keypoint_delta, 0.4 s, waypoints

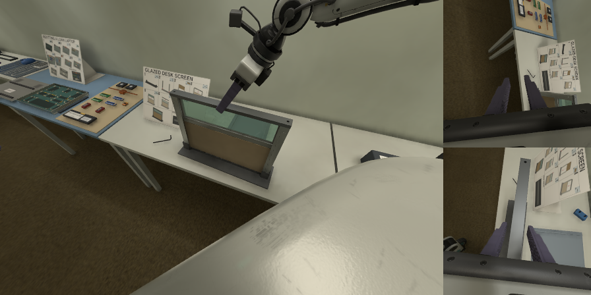R 10 268 408, -45 87 21, 42 0 91, 48. L -447 224 162, -7 75 66, 27 -62 74, 34. Base. Head -28 50. Camera 583, 0 77 64, 100 0 0

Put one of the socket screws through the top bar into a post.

R501498500498500495502500503 L500500500 B500500500
